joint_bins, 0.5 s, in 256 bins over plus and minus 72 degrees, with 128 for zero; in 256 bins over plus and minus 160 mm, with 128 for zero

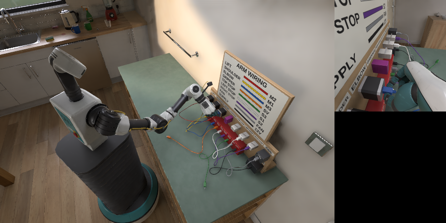R joints 47 11 61 -42 -96 122, 590 -478 165, 46 -35 -82, -59 -81 1, 4, tips 14 34 123, 16 61 126, 7 45 63, -10 43 56, -22 42 51. Torso joints 350. Base. Camera -206 -767 1039, 51 47 -72, 62 -78 -6

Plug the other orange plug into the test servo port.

128 128 129 128 128 128 34 129 124 129 128 132 127 128 127 134 128 126 134 128 126 133 128 128 128 128
